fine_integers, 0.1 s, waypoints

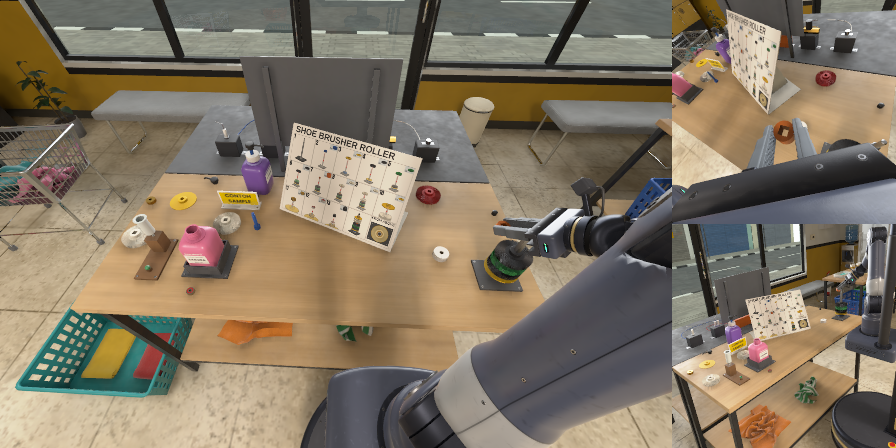R 418 -194 271, 63 47 -61, 61 -79 2, 26. Base. Head 2 50. Camera 18 156 733, 65 3 -76, 4 -100 0
41772,-19443,27149,-24618,-8585,-12161,2647,0,0,0,407,8654

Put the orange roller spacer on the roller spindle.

41284,-25741,28871,-25241,-7901,-11970,1746,29,0,9,519,8661
